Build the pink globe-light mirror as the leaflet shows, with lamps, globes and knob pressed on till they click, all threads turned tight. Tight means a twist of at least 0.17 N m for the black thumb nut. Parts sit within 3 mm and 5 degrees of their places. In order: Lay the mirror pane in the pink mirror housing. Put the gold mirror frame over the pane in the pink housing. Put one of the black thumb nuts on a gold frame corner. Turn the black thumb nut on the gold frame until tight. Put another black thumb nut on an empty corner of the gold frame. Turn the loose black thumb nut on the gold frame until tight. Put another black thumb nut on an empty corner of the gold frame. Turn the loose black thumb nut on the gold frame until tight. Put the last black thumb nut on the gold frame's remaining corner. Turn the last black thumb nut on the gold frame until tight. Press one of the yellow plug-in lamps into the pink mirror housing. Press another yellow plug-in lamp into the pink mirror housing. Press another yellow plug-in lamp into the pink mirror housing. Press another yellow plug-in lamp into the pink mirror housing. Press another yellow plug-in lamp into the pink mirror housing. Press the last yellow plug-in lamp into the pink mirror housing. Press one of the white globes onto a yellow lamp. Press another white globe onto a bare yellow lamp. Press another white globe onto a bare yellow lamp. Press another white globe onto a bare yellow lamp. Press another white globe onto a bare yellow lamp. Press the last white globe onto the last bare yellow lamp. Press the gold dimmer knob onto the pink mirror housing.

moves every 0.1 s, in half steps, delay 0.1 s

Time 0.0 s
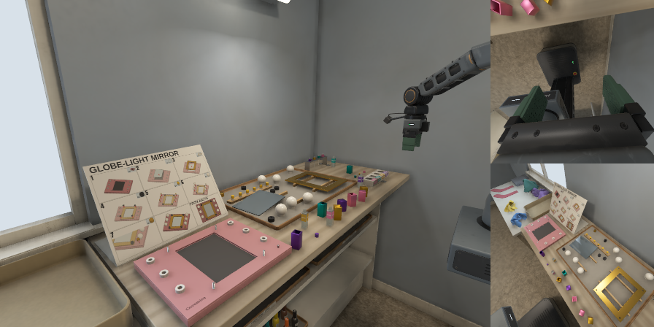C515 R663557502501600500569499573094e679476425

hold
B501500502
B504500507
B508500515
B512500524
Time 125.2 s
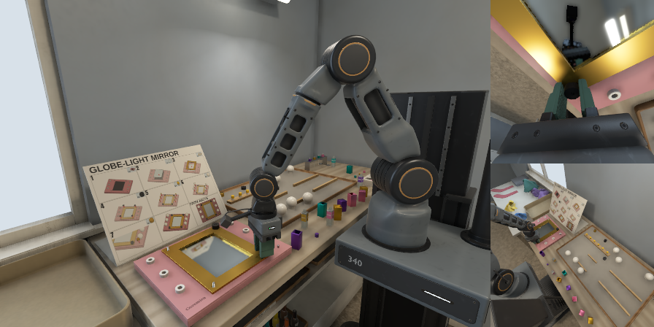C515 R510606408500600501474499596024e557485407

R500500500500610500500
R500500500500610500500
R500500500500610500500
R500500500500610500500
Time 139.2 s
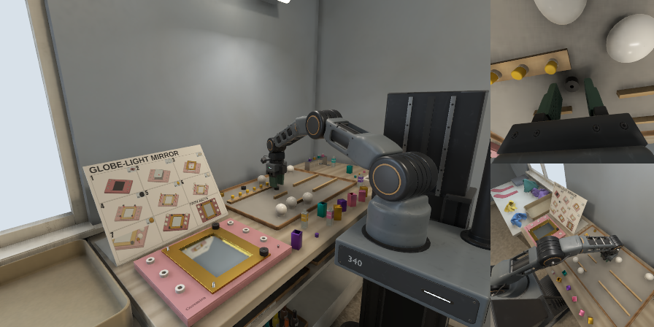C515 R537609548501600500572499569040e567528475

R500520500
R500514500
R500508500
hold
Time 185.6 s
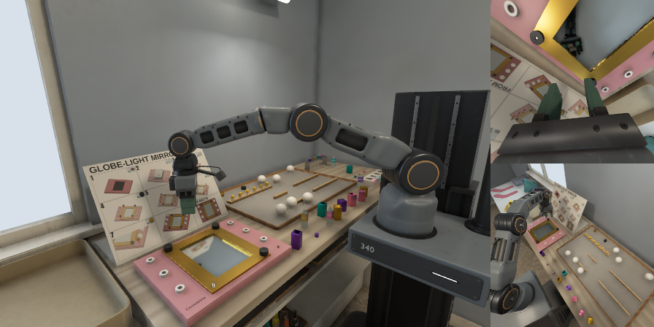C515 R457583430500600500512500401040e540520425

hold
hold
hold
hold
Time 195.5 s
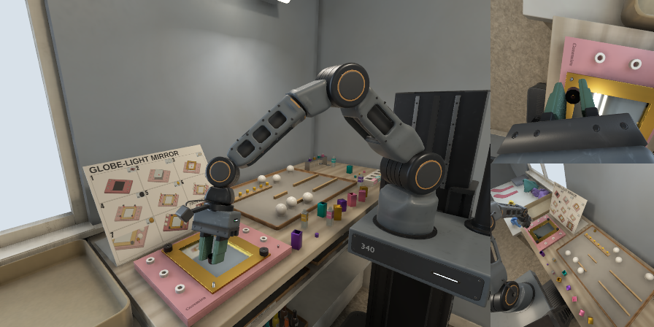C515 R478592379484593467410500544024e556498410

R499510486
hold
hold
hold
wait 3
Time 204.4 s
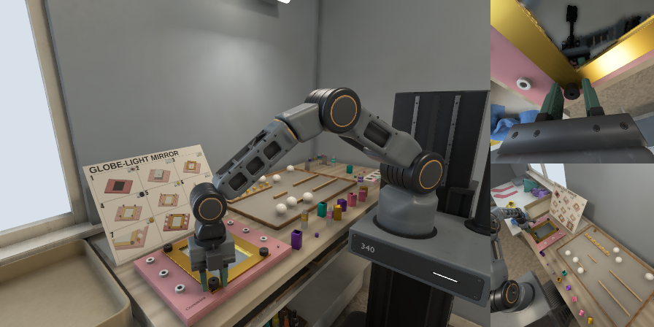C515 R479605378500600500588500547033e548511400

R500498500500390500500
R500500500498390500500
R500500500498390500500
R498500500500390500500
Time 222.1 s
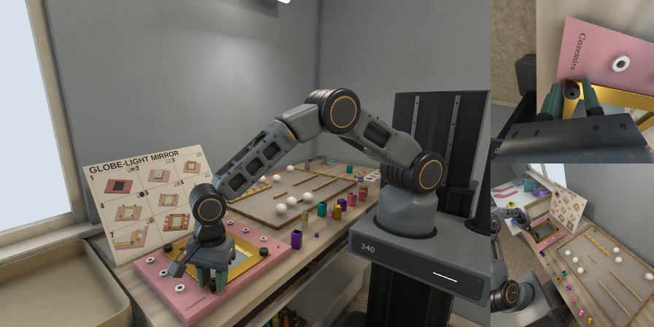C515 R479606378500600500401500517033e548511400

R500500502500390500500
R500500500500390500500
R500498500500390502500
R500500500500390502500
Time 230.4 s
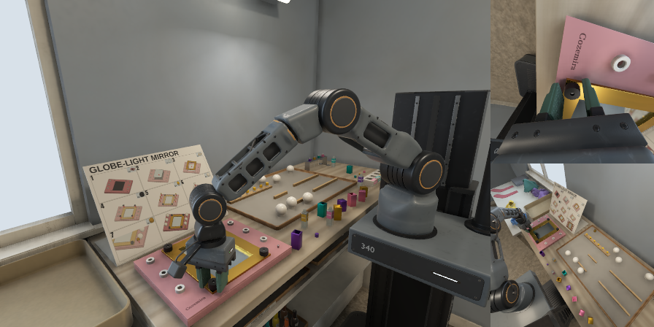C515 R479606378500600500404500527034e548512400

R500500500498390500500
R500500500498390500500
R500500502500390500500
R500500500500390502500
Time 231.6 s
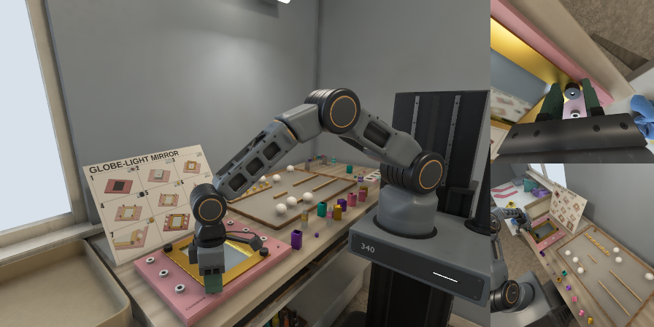C515 R479606379500600500513500401034e548512400

R500500500500500500484
hold
hold
hold
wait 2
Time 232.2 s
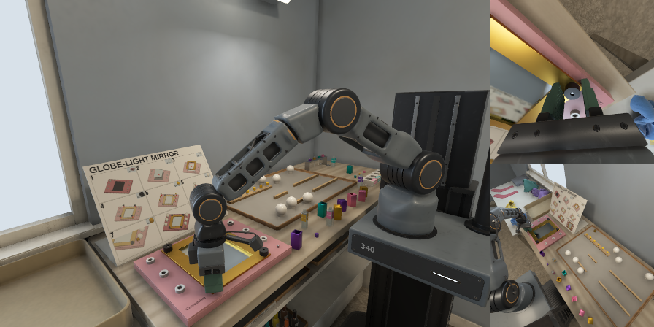C515 R479606379500600500513500401025e548512400

hold
hold
R500500500500524500493
R500500500500566500504
R500500500500598500500
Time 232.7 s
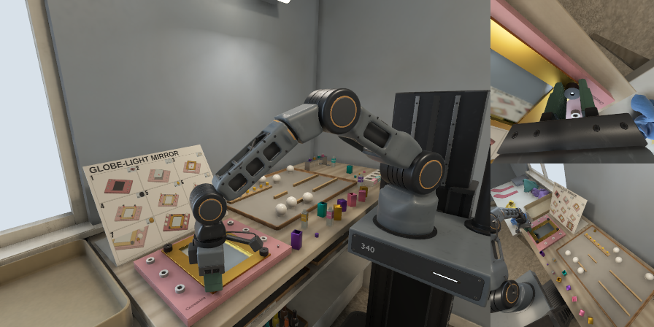C515 R479606379500600500501500400024e548512400

R500500500500608500500
R500500500500610500500
R500500500500610498500
R500500500500610498500
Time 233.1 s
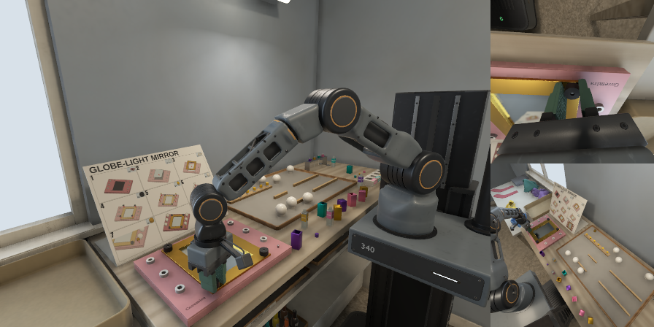C515 R479606378500600500431500427024e548511400

R500500500502608498500
R500500500502610498500
R500500500502610498500
R500500500500610498500
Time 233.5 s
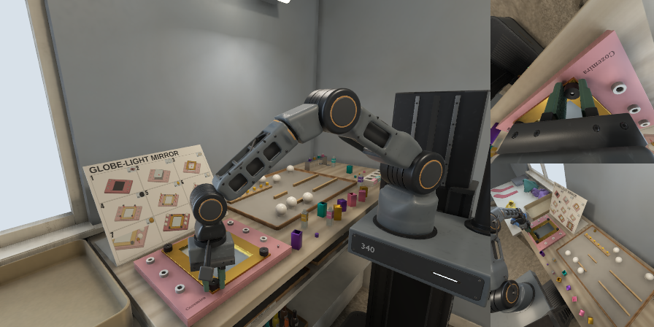C515 R479606378500600500400500497024e548512400

R500500500500608498500
R500500500500610498500
R500500500500610498500
R500500500500610498500
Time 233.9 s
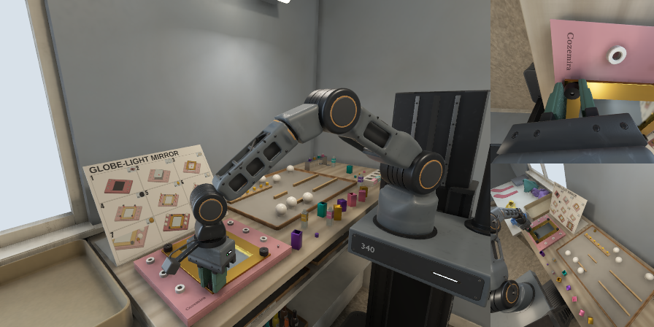C515 R479606378500600500421500561024e548512400

R502500500500610498500
R502500500500610498500
R502500500500610498500
R500500500500612500500
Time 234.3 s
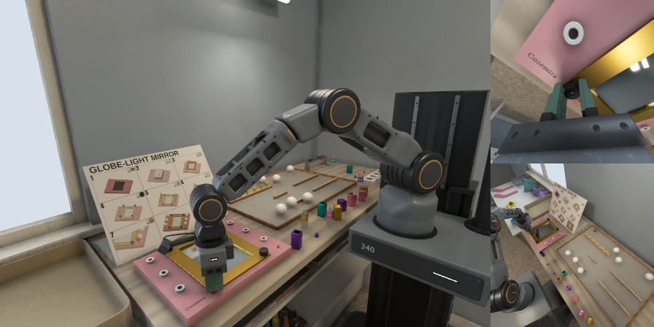C515 R479606379500600500496500600025e548512400

R498500500500612500500
R500500500500612500500
R500500500500612498500
R500500500500588500500
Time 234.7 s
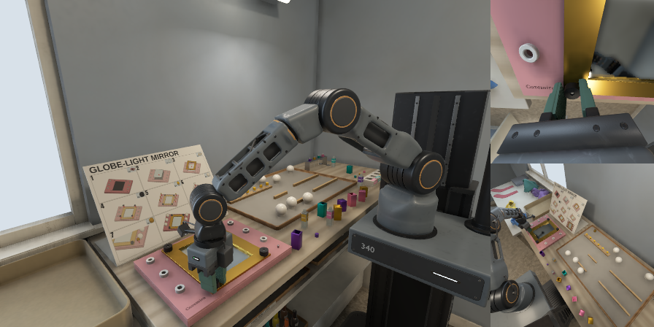C515 R479606379500600500560500580025e548512400

R500500502500546500500
R500500500500516500500
hold
hold
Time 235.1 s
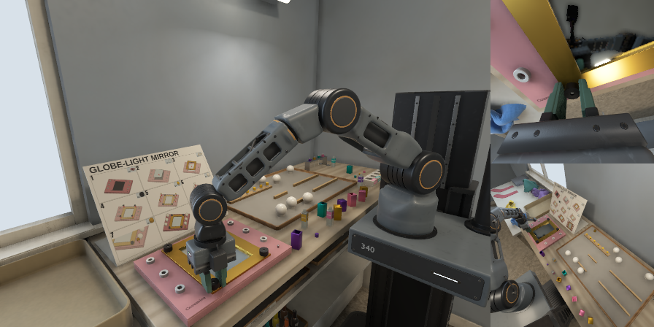C515 R479606378500600500587500550024e548512400

R500500500500502500510
R500500500500502500509
hold
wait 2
R500500500500500500500
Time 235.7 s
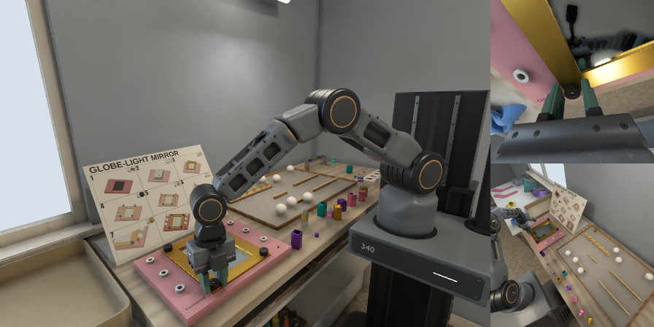C515 R479606379500600500587500549033e548512400

hold
hold
R500474500
R500446502
R501416508
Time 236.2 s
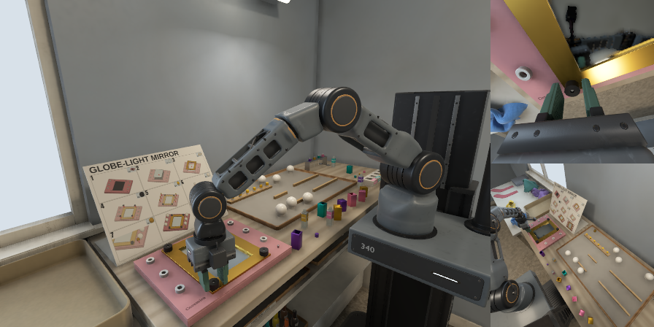C515 R479601379500600500587500549033e549509401

R504406520
R506414550500498500500
R511438579500496500500
R515468601500494500500
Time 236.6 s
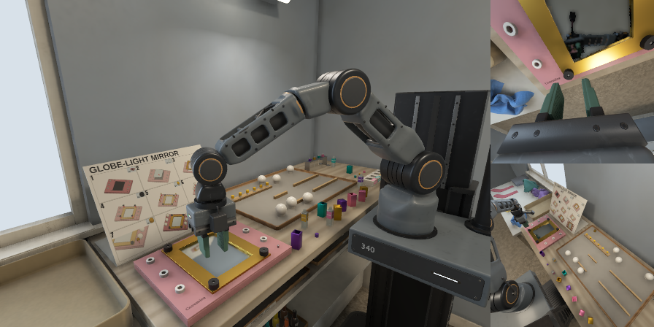C515 R480585386500600500586500550033e554502404

R516490609500494500500
R516500613500494500500
R516500615500494500500
R516500613502494500500
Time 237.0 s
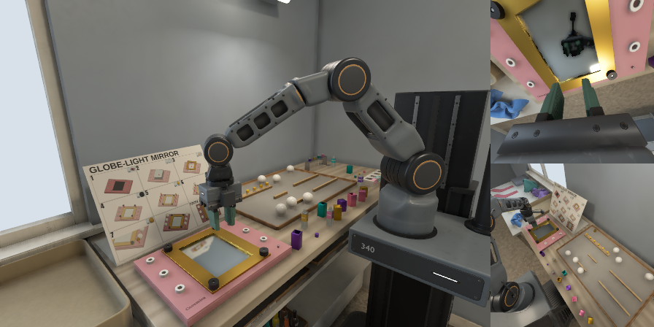C515 R484583408499600499584501554033e559495414

R516500613502494500500
R514500611500494500500
R516500613500494500500
R516500613502494500500
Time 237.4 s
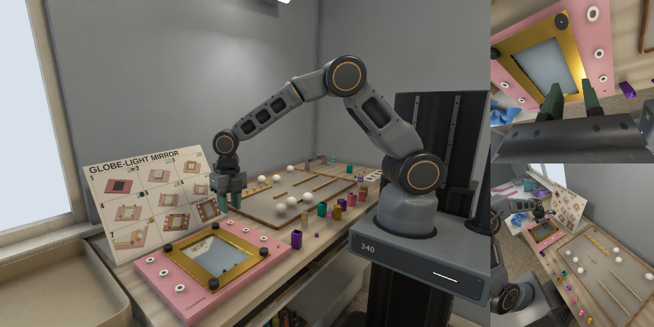C515 R487583432500600499582501558033e561493424

R516500613502494500500
R516500613500494500500
R516500613500494500500
R516500611502494500500
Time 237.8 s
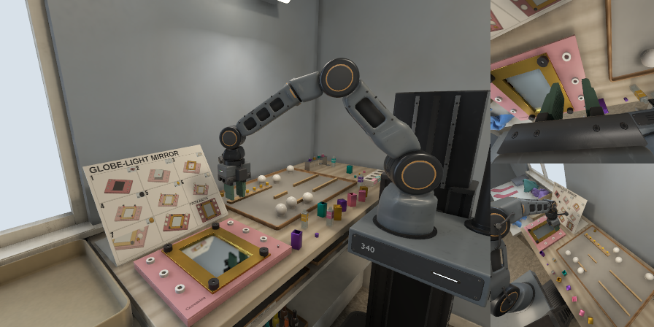C515 R491583458500600499579501562033e563493436

R516500611502494500500
R514500613500494500500
R516500613500494500500
R516500613502494500500
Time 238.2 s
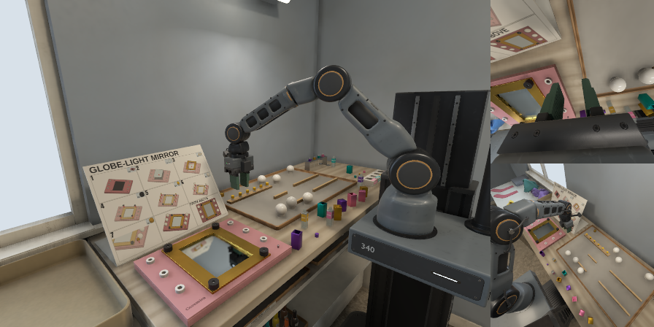C515 R495583482500600499576501565033e563497446

R516500611502494500500
R516506611500494500500
R515512607500496500500
R515524601502496500500
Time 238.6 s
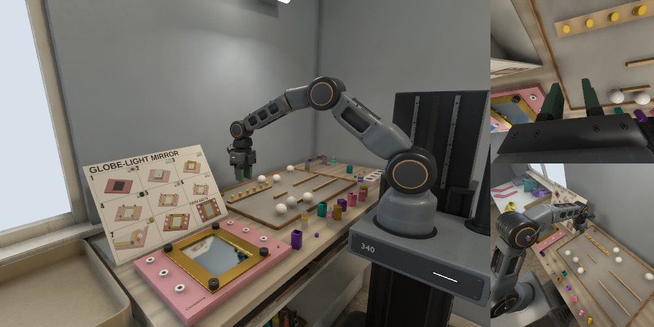C515 R498584505500600499573500568033e562505457

R512534595
R511544585
R511548575
R509544557
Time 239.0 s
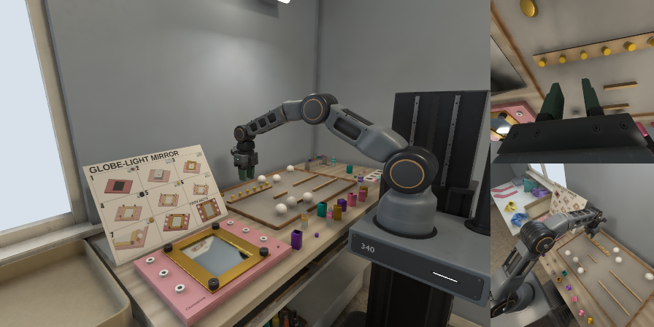C515 R501591521501600500572500569033e560514466

R506534542
R502518522
hold
hold
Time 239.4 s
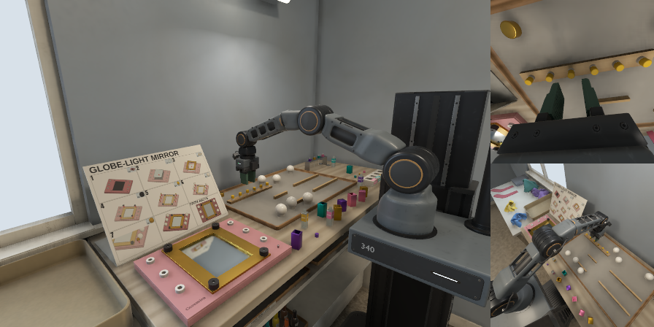C515 R502597529500600500572500569033e559523471

hold
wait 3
R498520502
R496540504
R494548505
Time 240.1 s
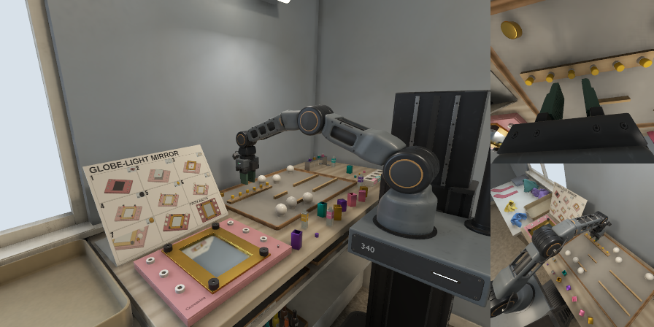C515 R502599529500600500572500569033e559526472

R496542502
R498536500
R500530498
R500516500
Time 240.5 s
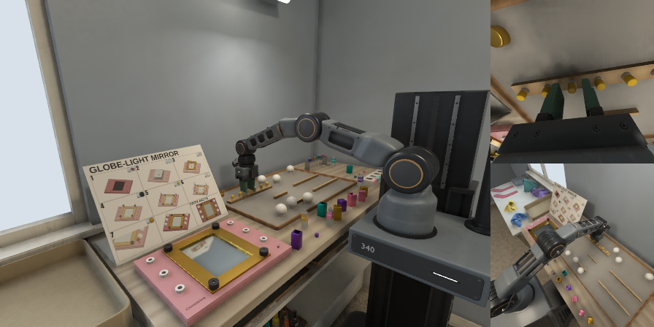C515 R501608529500600500572500569033e557530473

hold
R500500500
hold
R500500500500500500467
hold
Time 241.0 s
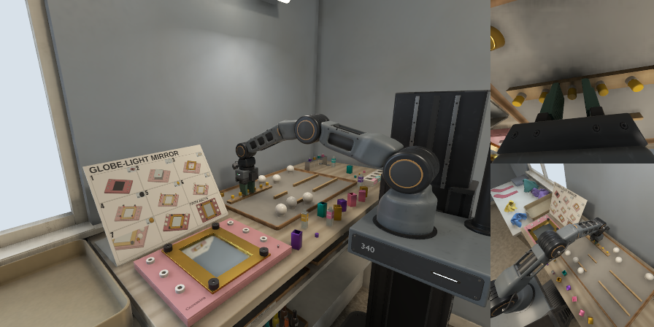C515 R501609529500600500572500569033e557531473

hold
hold
hold
hold
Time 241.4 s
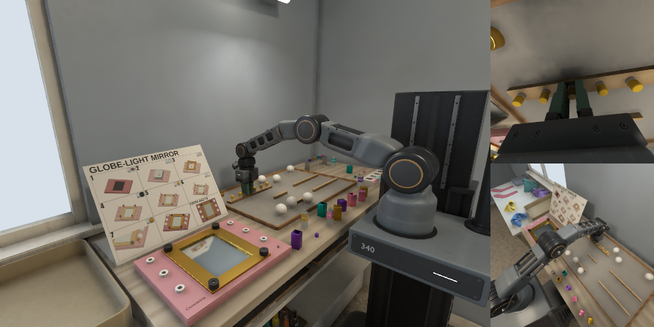C515 R501609529500600500572500569014e557531473

R500496498
R500474500
R500448500
R500420498
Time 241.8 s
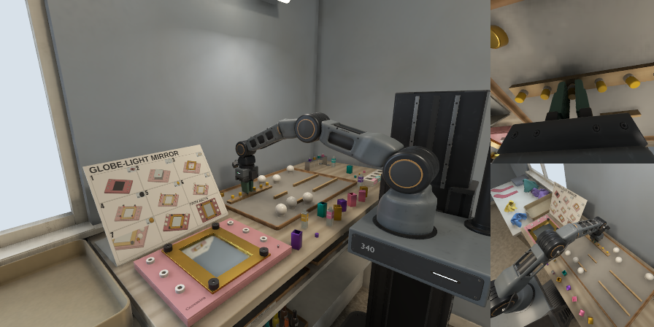C515 R501604529500600500572500569013e558528473

R499404490
R493404468
R489420441
R483450415
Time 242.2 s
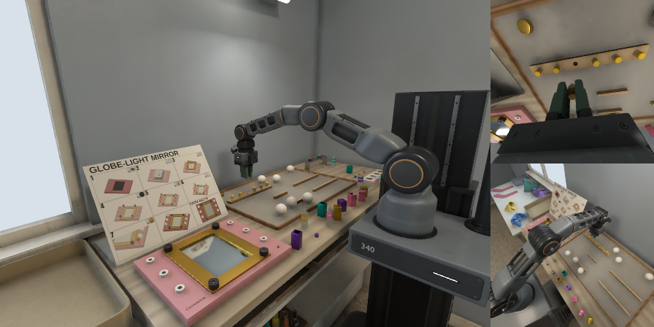C515 R500587525500600500572500569013e560520469

R479478399
R476496392
R476498392
R476498392
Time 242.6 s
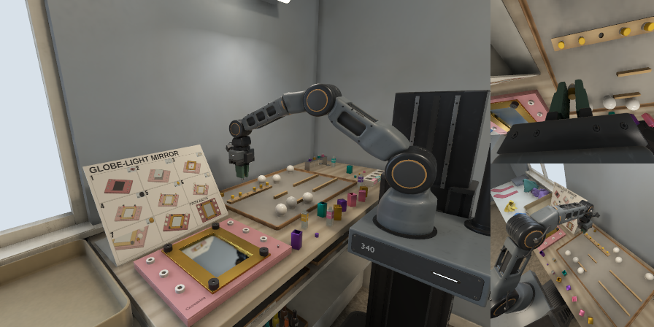C515 R495583502500600501572499569013e560505455

R478500391
R479506393
R479510395
R477518400
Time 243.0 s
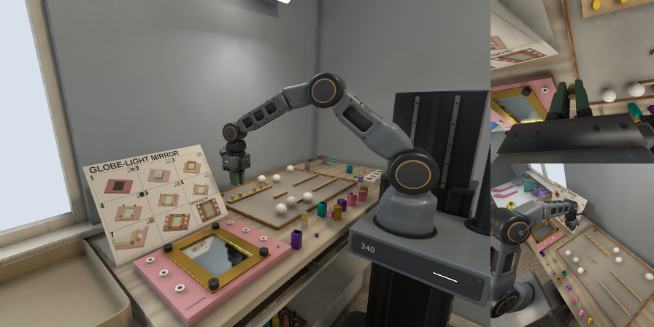C515 R491583482500600501572500569013e560500448

R480528405
R483536415
R483540423
R487536439
